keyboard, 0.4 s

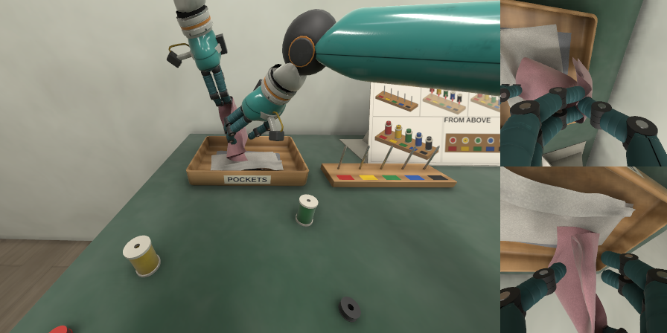R -18 157 399, -42 75 51, -86 -15 -49, 38, tips 0 -28 145, 12 27 146, -12 27 147. L -67 81 466, 21 89 40, -8 -39 92, 0, tips 0 3 141, 12 -7 145, -12 -6 144. Base. Head 3 32. Camera 258, 0 53 85, 100 0 0

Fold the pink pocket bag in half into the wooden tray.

R> a6 f11 w9
